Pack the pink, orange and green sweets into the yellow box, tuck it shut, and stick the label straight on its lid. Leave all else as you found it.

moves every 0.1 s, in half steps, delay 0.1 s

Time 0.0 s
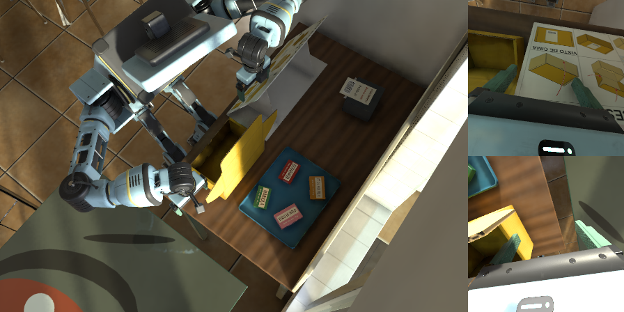C567 R444828349500600499431500428110e368786344 L499805438500600501569499572110e533763506

hold
R490494490501488498500 L499492502
R474486475501470496500 L498480503
R470482464501460493500 L498470503
R480482461499456492500 L498468503
R492482461499454492500 L499470504
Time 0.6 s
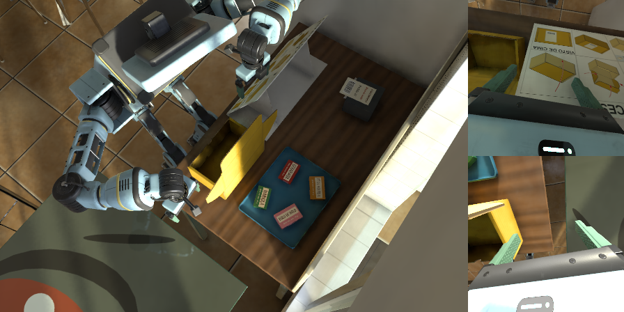C567 R440825343504600500449502414110e363787345 L499800439500600500569499572110e532762506

R501482463498452493500 L499470504
R506482464496452492500 L500478503
R506482464496452492500e499492502 L499490502
R506484464496452492500
R506482464497452490500
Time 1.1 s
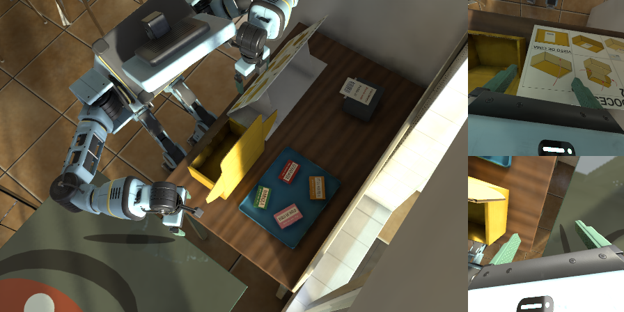C567 R440820333511599502492503400110e361787345 L498795440500600501569499572110e531760507

R506482464499452492500
R506484464498454493500
R504488472497466495500
R501494488498484496500
hold
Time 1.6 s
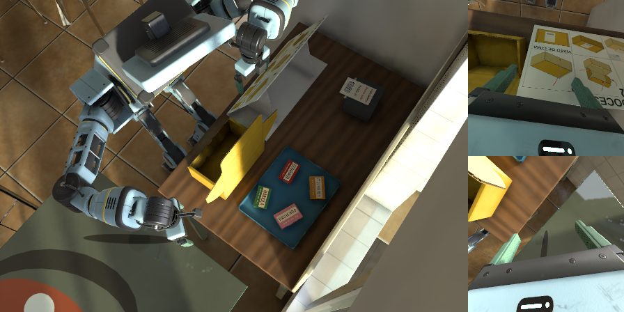C567 R441816325516599505529500404110e363787345 L498795440500600501569499572110e531760507

R500500500
hold
R500496500 L500496500
R500484500e507504498 L500484500e510512487
R500468500e512502497 L499470502e516516477
R500458500e513494500 L502460501498500499500e513508474
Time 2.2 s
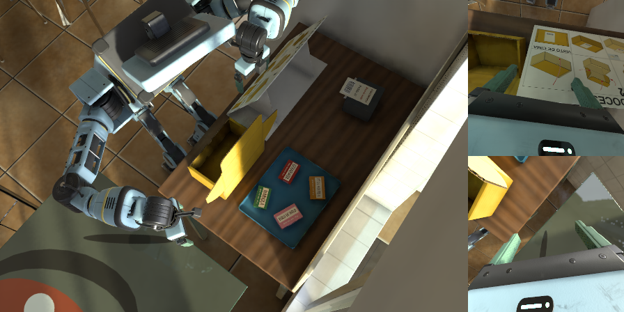C567 R441815325517598505530500405110e363788344 L498793440500600501569499572110e531761505

R500450500498500499500e516486500 L500450500e507498475
R499446502e514478501 L499446502e502488478
R499452502e513474503 L499452502e500480484
R500458500e509470505 L500458500e497476490
R500458500e509468505 L500460500e495472493
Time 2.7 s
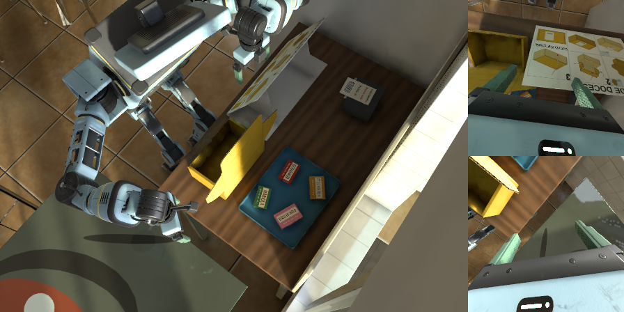C567 R441801325518598505530499405110e367783345 L498780440501600500569500572110e533759500

R500464500e506472505 L500466500e496472499
R500464500e508474506 L500464500e494468501
R500460500e507468508 L500460500498500499500e493460505
R500454500e505462509 L499456502e491454505
R499458502e507464511 L499458502e491456505
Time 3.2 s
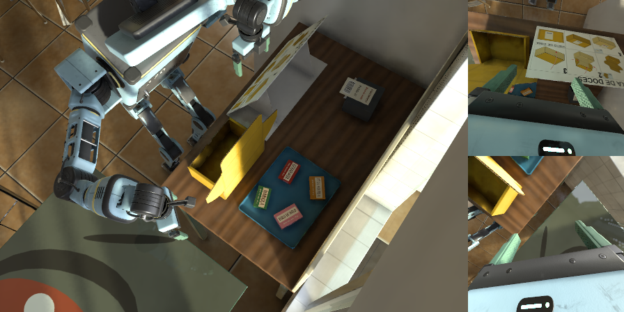C567 R441790325518598505530499405110e369775346 L498769440501600499569500572110e532750499

R500460500e509466512 L500460500e489458504
R503466500e510470513 L501464498502500501500e488460506
R501480498e509476515 L502478497e488468509
R501498498500500503500e509492512 L504494495502500501500e492482507
R501506498e508504506
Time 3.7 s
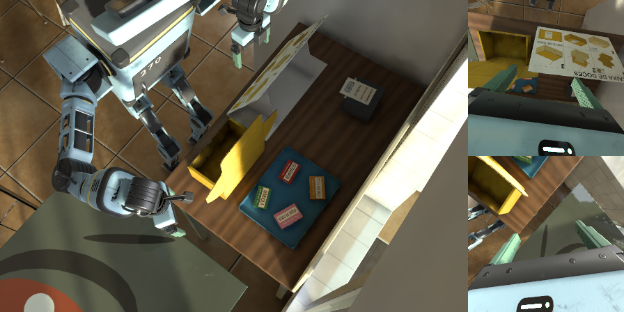C567 R441780325518598505530499405110e371766349 L498759440501600500569499572110e529739501

L503508500502500501500
hold
hold
hold
R500498500 B504500501
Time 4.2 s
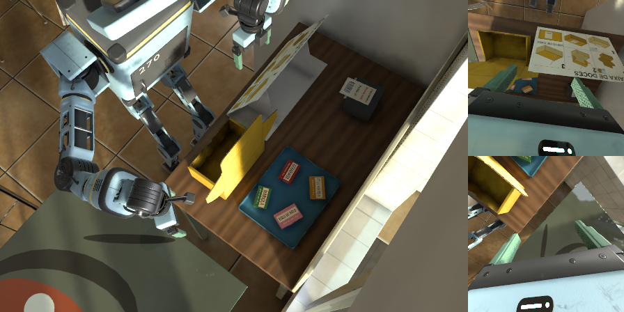C567 R441781325517598505530500405110e372767350 L499760440500600501569499572110e528739502

B516501504
B531502508
B545503511
B553504513
B554504514
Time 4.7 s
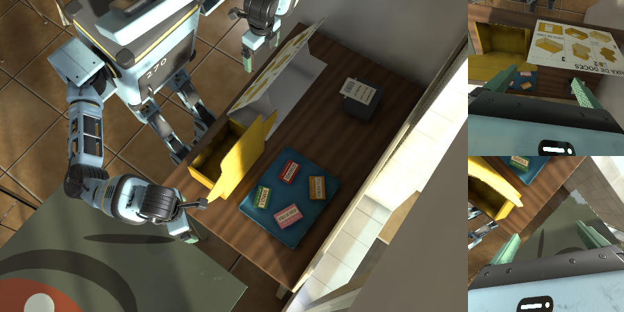C567 R453781318517598505532499405110e384767342 L508759435501600500568499574110e537739497

B547503512
B536503509
B521502505
L493496505
hold
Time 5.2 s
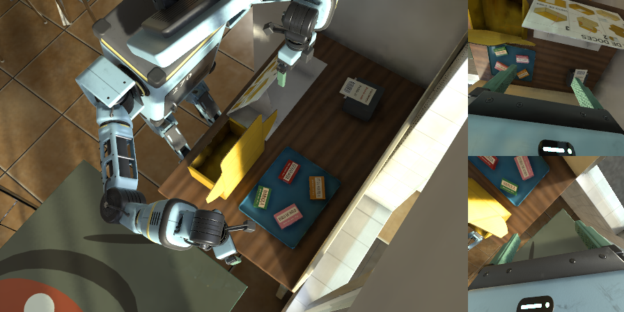C567 R479782305516599506535500406110e407767327 L529760423500600501565499576110e554739488

hold
hold
hold
hold
hold
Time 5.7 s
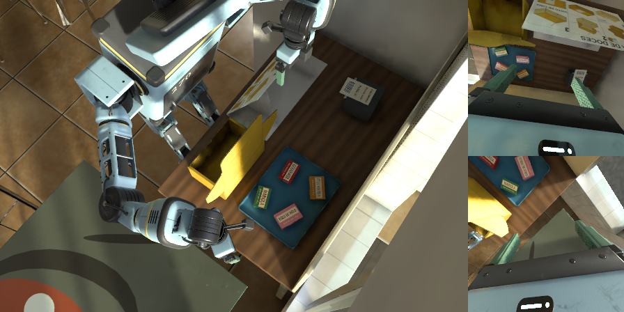C567 R477781306516598506535500406110e407767328 L528760424500600501565499576110e554739488

hold
hold
hold
hold
Re486482498
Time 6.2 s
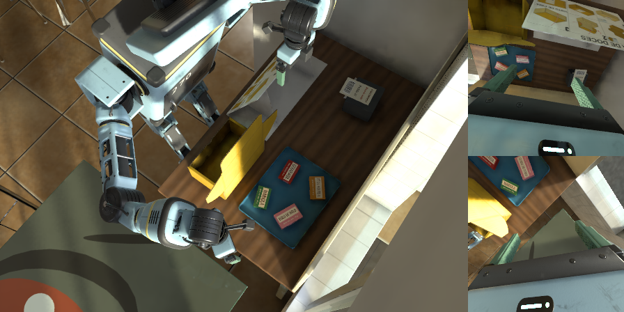C567 R478781306516598506535500406110e407767327 L528760424500600501565499576110e554739488

Re479466497
Re479462497
Re480466498
Re484468500
Re486466501
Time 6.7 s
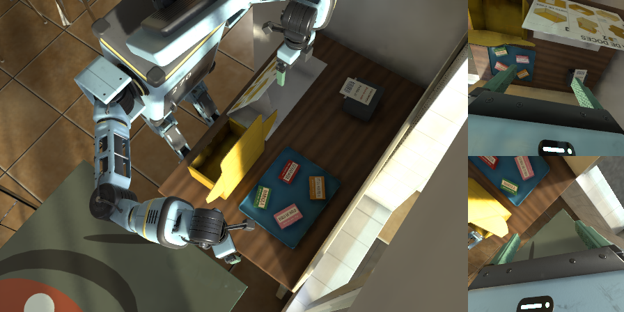C567 R478781306516599506535500406110e403760327 L528760424500600501565499576110e554739488

Re485464502
Re486466504
Re488464505
Re490466505
R499502499e493468505
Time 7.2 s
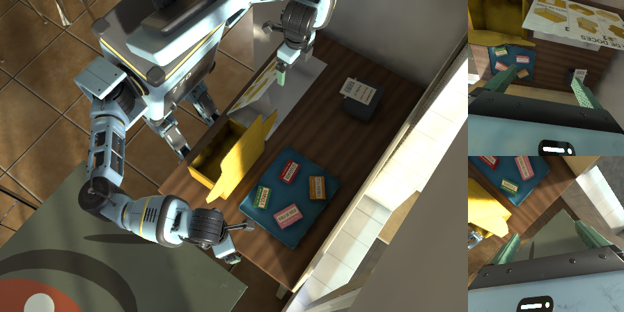C567 R478781306516598506535500407110e399750328 L528759424500600500565499576110e554738488

Re491464508
Re492464509
Re495468509
Re498468509
Re499464510
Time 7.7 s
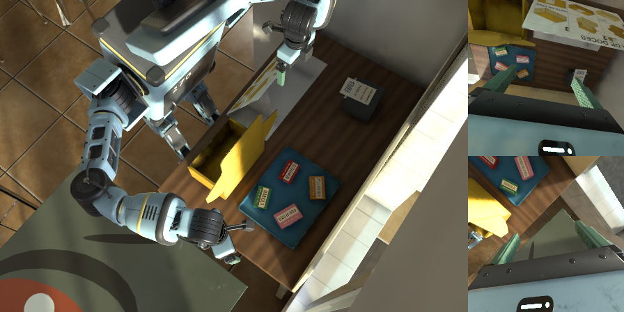C567 R477781306516598506536500407110e397741330 L528759424500600501565499576110e554738488

Re499464510
Re501464514 Le499496501
Re507464514
hold
hold
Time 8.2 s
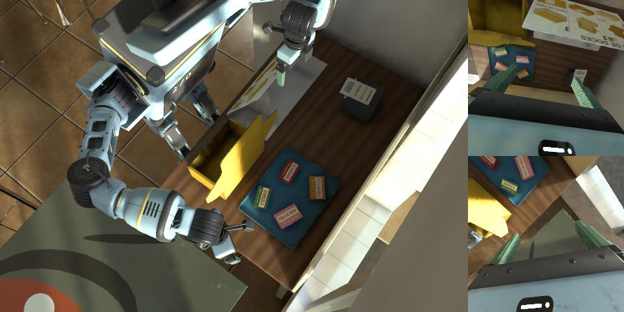C567 R477782306516599506536500407110e398732333 L528760424500600501565499576110e554739488

hold
hold
hold
R530536521510492495468
R561574543518484492500
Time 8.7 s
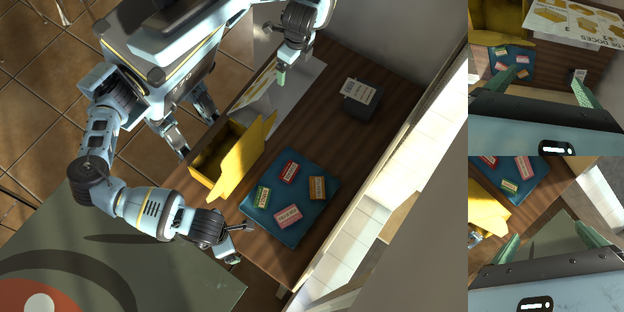C567 R478782306517598507536500407109e398731333 L528759424500600501565499576110e554739488

R573592551518484492500
R571588547512488492500
R567588546507492493500
R565590547504494493500
R564592546501496496500
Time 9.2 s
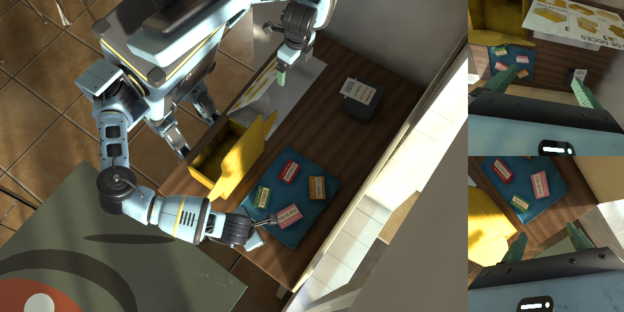C567 R497806319521595521547509412078e411743331 L528759424500600501565499576110e554739488

R565592544498498496500e560538510
R564592546494500498500e565532517
R561592546491500498500e566534521
R560592547489502501500
R556584542487506502500
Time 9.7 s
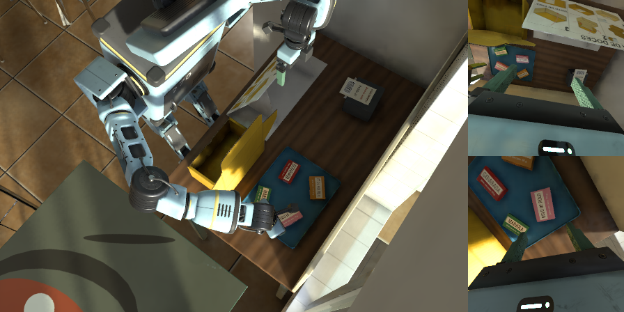C567 R514831332523596518549504413078e428753334 L528759424500600501565499576110e554738488

R536552526492504501500
hold
hold
hold
R500500500
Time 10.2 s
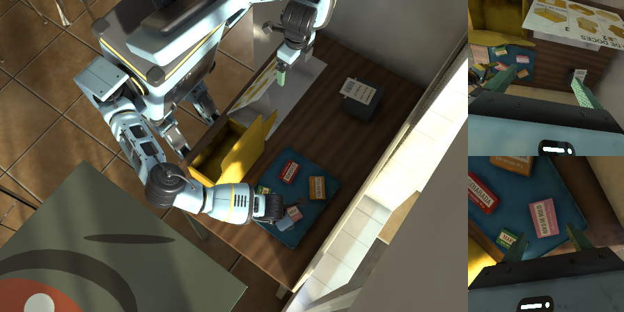C567 R520840336523597513547501412078e437759338 L528759424500600501565499576110e554738488

hold
R504516504
R512544511
R515560513500498500500e526534515
R515558510
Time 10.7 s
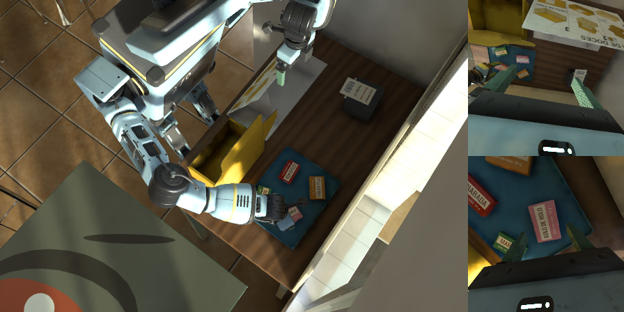C567 R522847338522597513547501412078e439762339 L528760424500600501565499576110e554738488

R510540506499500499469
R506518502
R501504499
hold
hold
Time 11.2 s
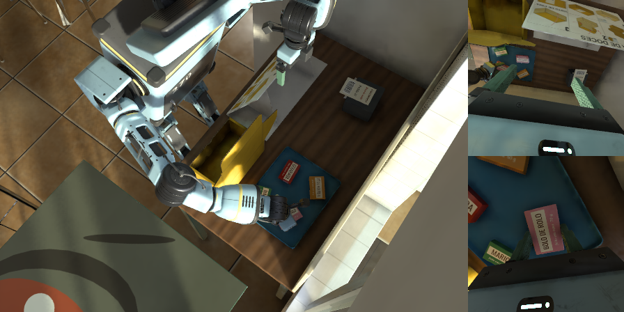C567 R524854339523597512548500412055e442767342 L528759424500600501565499576110e554738488

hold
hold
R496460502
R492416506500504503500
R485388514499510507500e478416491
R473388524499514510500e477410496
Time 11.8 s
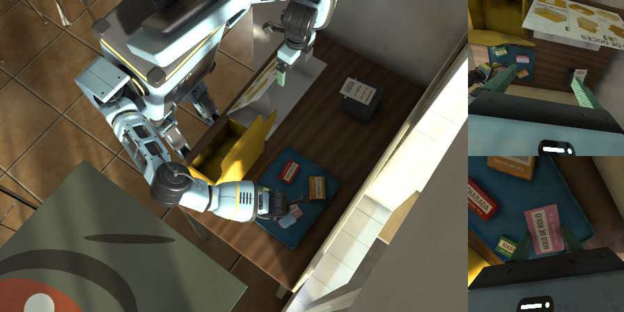C567 R523842340522597512546500411056e440761340 L528759424500600501565499576110e554738488

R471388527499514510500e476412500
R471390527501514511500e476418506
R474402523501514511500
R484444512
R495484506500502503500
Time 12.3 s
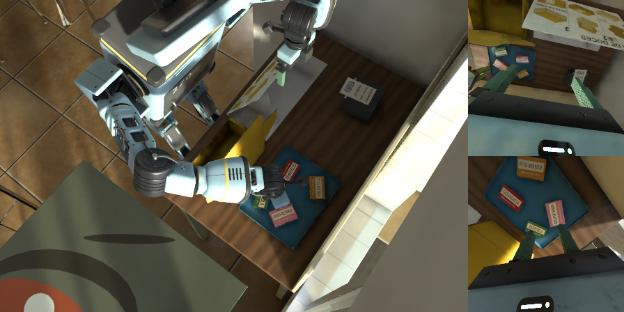C567 R515814346515599508534503406047e434739340 L528760424500600501565499576110e554739488

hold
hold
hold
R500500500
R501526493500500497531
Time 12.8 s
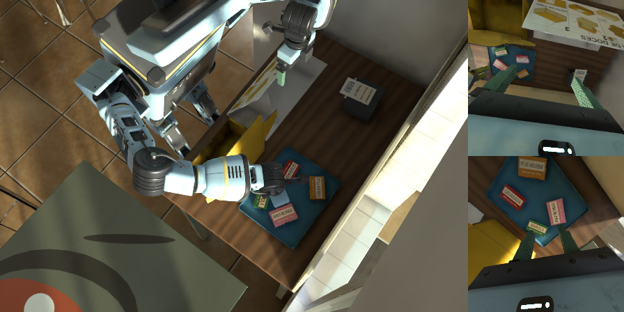C567 R515814347514599508534503406047e433738341 L528759424500600501565499576110e554738488

R503574479501500490500
R502608467502498486500e497562479
R501618463502498486500
R500590473499500489500
R499542489
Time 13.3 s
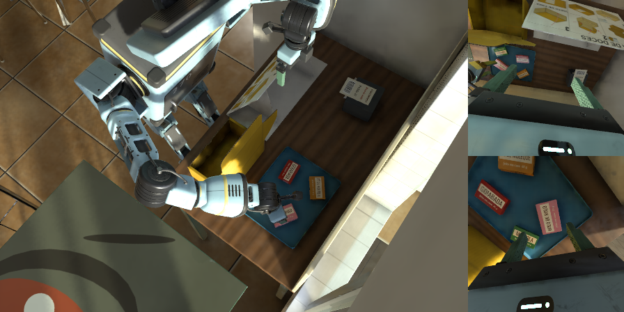C567 R516836340523597510535501406078e433750337 L528760424500600501565499576110e554739488

R501506496
R500500500
hold
hold
R509532502500498500500
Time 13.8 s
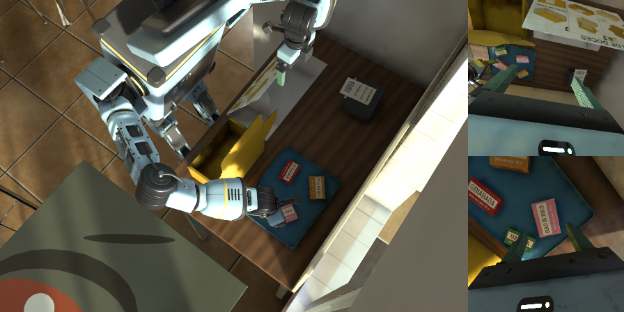C567 R516839339525597509534500406078e432754336 L528760424500600501565499576110e554739488

R517564505
R517572507
R516554506500500500469
R509532502
hold
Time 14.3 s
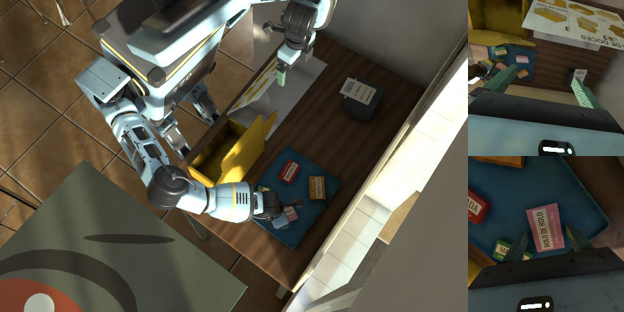C567 R520853340524597509535500406068e438763338 L528760424500600501565499576110e554739488

R500502500
hold
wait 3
R497460503500502500500
R495416506500504503500e487442494
R491390513502506507500e486424498
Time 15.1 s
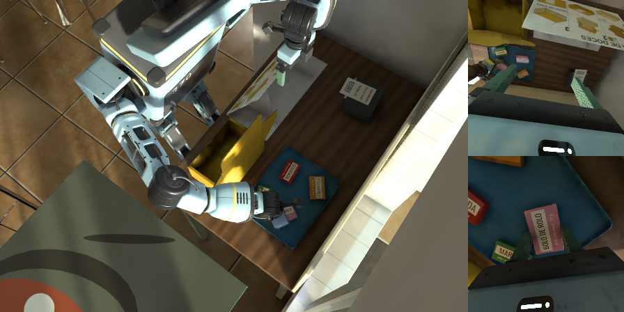C567 R519851341524597509535500406055e437763338 L528760424500600501565499576110e554739488

R480390525504510514500e489426504
R478390528504514517500e489430506
R478386528507514517500e486432509
R476388527507512517500e487436512
R475386528505514515500e488434516
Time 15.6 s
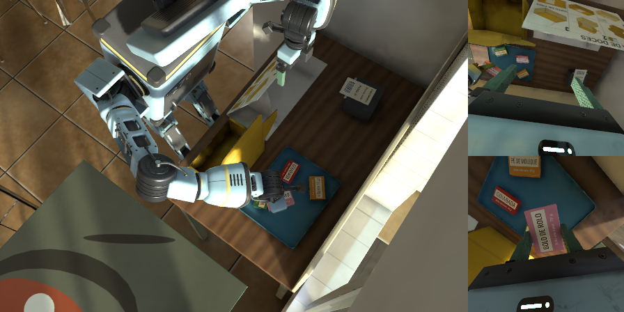C567 R515821347514598510525506403055e434743339 L528760424500600501565499576110e554738488

R472390534504516517500
R468390536503516518500
R463394539503516518500e486442522 Le500500500
R459396541503518518500e483440525
R454398542503520518500e482442527
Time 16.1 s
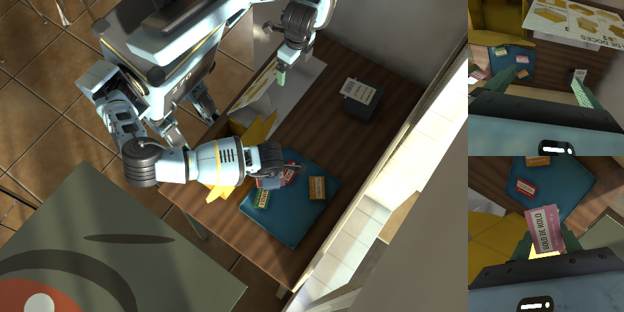C567 R506792356501599512510512401055e429726344 L528760424500600501565499576110e554738488

R450402547503520518500e480448525
R442412553500524518500e472464513
R433422558497528519500e468468509
R423444563494532519500e462474504
R419464567491534516500e461486495
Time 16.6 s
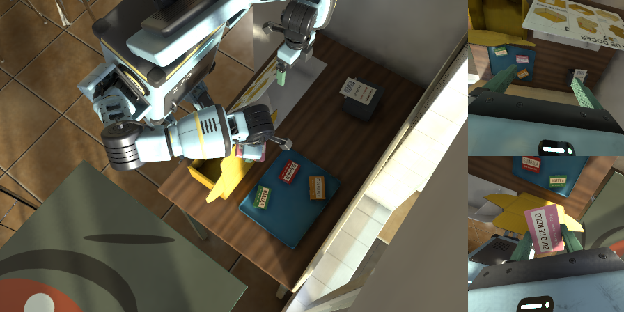C567 R491767369487598513486511402055e422714349 L528760424500600501565499576110e554739488

R419498567489536512500e461498487
R423530563489538509500e466506484
R434562556489538504500e477520477
R448584550487536499500e490528475
R464598540487532494500e500520484
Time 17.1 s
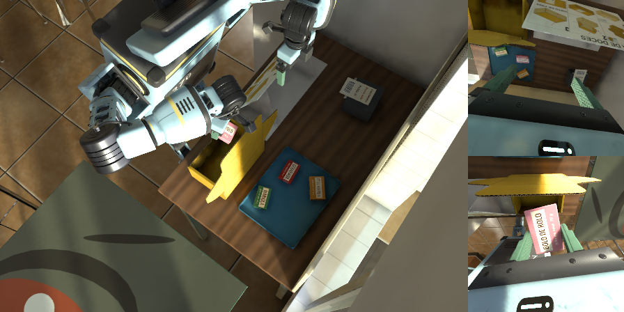C567 R471770386482598508454498411055e413713345 L528759424500600501565499576110e554739488

R478604531488528489500e508512494
R487610526489526488500e521508500
R496612520489524485500e534510504
R507610514490522484500e549516508
R513614509490522484500e562520512
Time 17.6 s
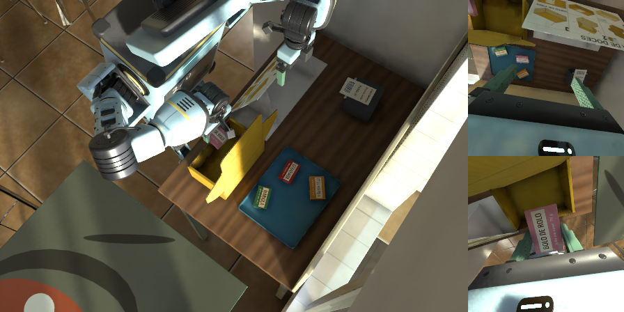C567 R465799394493600499432494427055e417717344 L528759424500600501565499576110e554738488

R517614507489522482500
R517606507492520482500
R512564505495512488500
R504522501
hold
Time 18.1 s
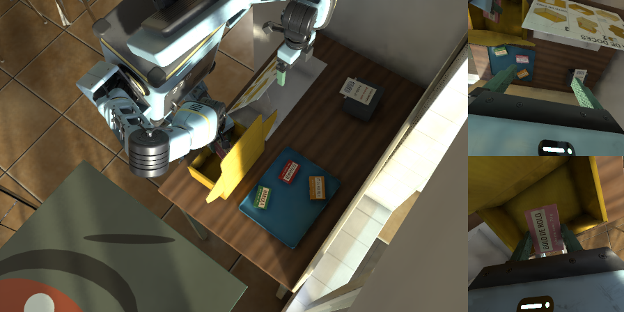C567 R469826396506600492420500441055e435725348 L528760424500600501565499576110e554739488

hold
hold
hold
hold
R501500499
hold
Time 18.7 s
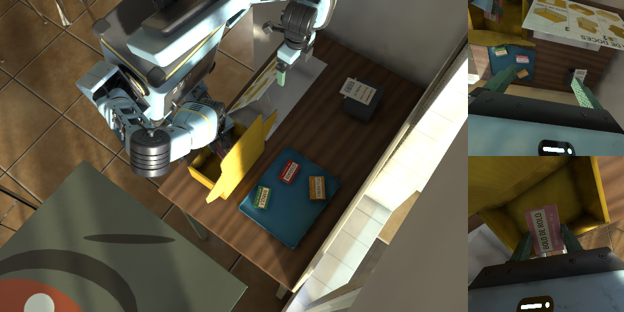C567 R469826396506599492420500441055e435725348 L528760424500600501565499576110e554739488

hold
hold
R505528494496500496500
R509558490491500495500
R509574490490498494500
R508574491488498492500e538580491
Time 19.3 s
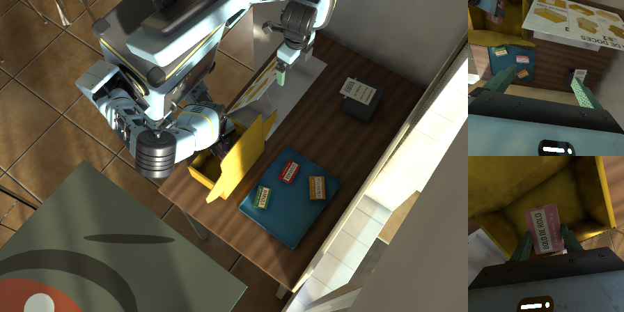C567 R470833395508599489419500441055e439729348 L528759424500600501565499576110e554739488

R504574493488500489500e524604479
R504572493490500491500e513610477
R505556491493500493500e500592479
R504536493497500497513e489568482
R504518496e486540485
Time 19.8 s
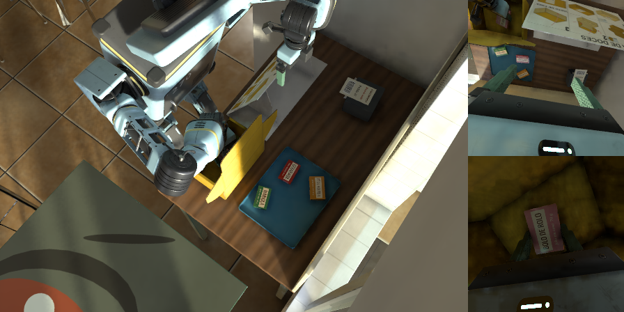C567 R472852392515597480420500440055e445754344 L528760424500600501565499576110e554739488

R501508499e490526491
Re494514495
R500500500
hold
hold
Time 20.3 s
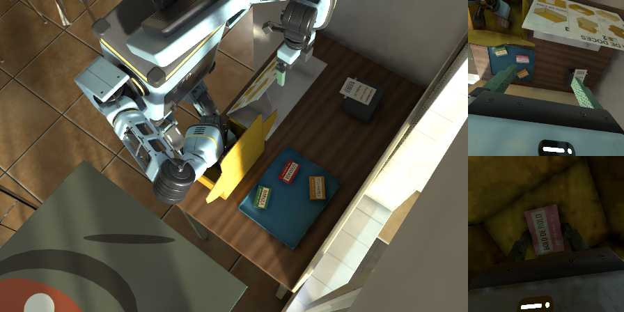C567 R473854392516597479420500440068e442760342 L528759424500600501565499576110e554739488

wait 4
R499500501
hold
hold
hold
R495458506504500504500
R491414513507500507500
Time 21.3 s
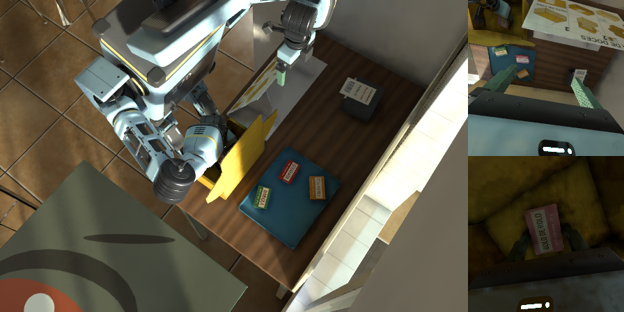C567 R472854392516597479420500440068e443760342 L528760424500600501565499576110e554739488

R491394513512500508500e464418489
R489394509515500510500
R487404488516494512500
R478420465519484512500
R469438435520474507500
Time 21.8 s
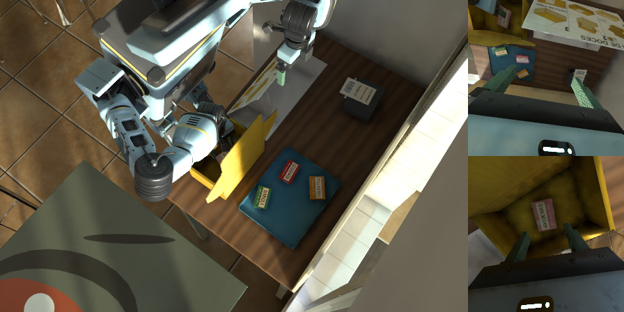C567 R469829393508599490421500439068e430742338 L528759424500600501565500576110e554739488

R459454413520464502500
R453464405518460495500
R452466404513456488500e332530488
R449468407507454480500e332538506
R448470408501454472500
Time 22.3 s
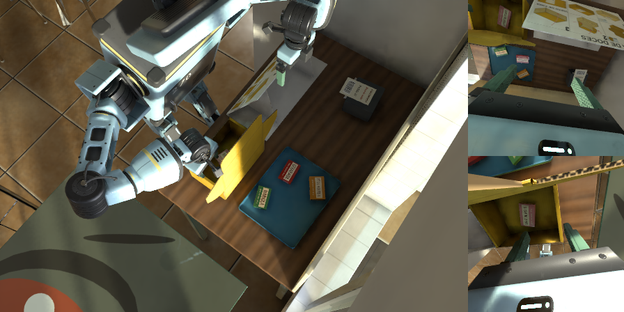C567 R458816371509599510445513417068e388745329 L528760424500600501565499576110e554739488

R450474405492454464500
R457480406486454456500
R470484410481454452500
R485490415478456449500
R508496422479456452500
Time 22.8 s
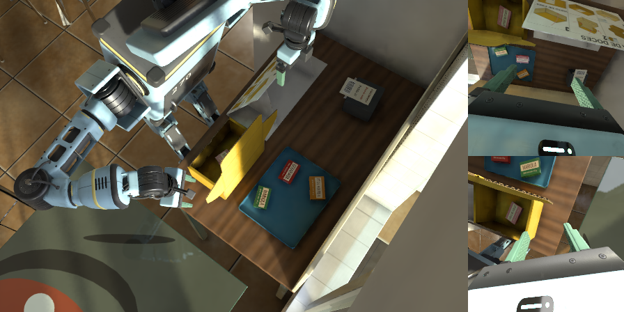C567 R446809346539591513491517402068e348762341 L528760424500600501565499576110e554739488

R530504430479456455500
R552514442481454462500
R569522452481450467500
R587532468483448474500
R597542484485446481500
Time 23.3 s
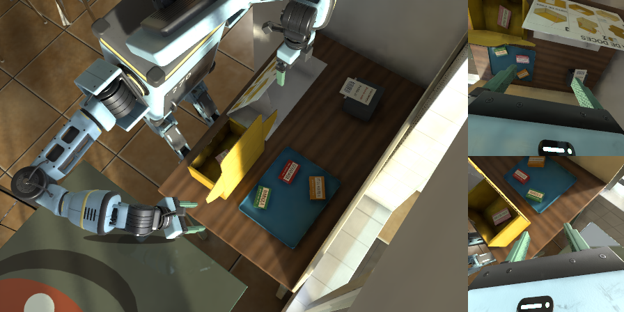C567 R456811329565573522537495407068e347764341 L528759424500600501565499576110e554738488

R602548502487446488500
R603552519487448497500
R596554537486450504500e641498467
R591554551484454510500e643498480
R579554562481458518500e641494494
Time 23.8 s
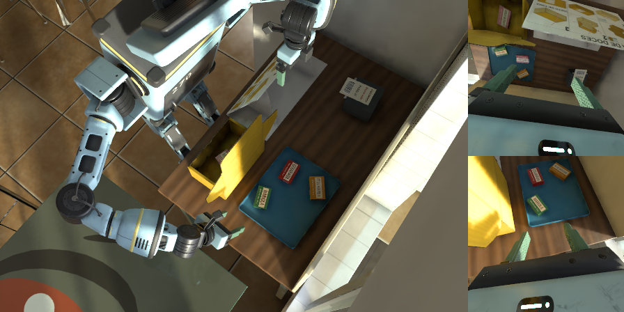C567 R482824330554572543575481437068e382760327 L528760424500600501565499576110e554738488

R568554571479462527500e639488508
R559548579471468536500e643472522
R545546585464476543500
R528528562474486533500
R513508525488494513500
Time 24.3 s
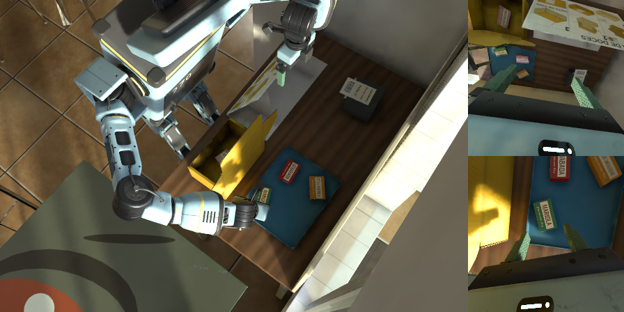C567 R500838350516591537595496469068e420756331 L528760424500600501565499576110e554739488

R499502501
hold
hold
R505524507
R508558515500496500500
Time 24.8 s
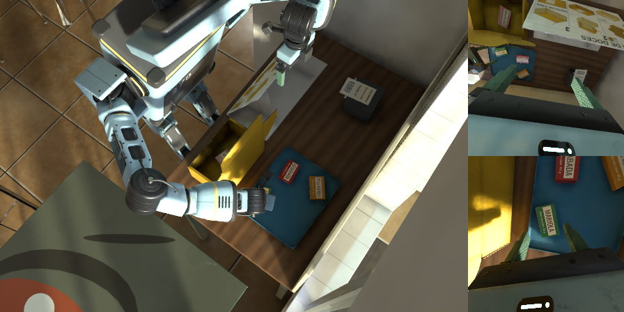C567 R501839353510594533596500471068e426754333 L528759424500600501565499576110e554739488

R507572519
R507560519500500500471
R504538514
R502516507
hold
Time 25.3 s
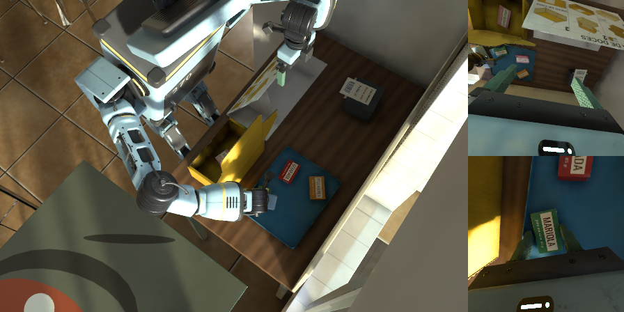C567 R503854357509594533596500473047e431763335 L528760424500600501565499576110e554739488

R500504500
hold
R500504500500500500490
hold
R496474496499502501500e496476499
R491434492499508504500e483448495
R480400477496522510500e465442488
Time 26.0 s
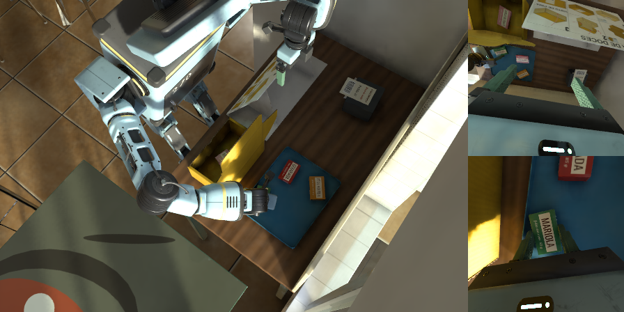C567 R502852357509594533596501472047e431762335 L528760424500600501565499576110e554739488

R461398463494538522500
R452398452493548526500
R453396450492552527500e451442494
R449396455490554526500
R445398459489556525500
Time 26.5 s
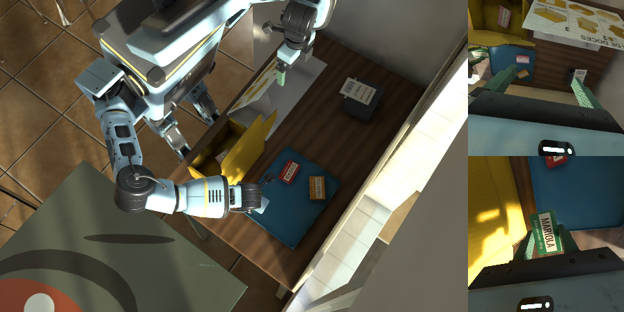C567 R493825347503597525579513440047e419745332 L528759424500600501565499576110e554739488

R438398467487558523500e448452502
R429402477487560523500
R419410495484560521500e431458506
R412420515484558518500e424470505
R412438539484558515500e426488502
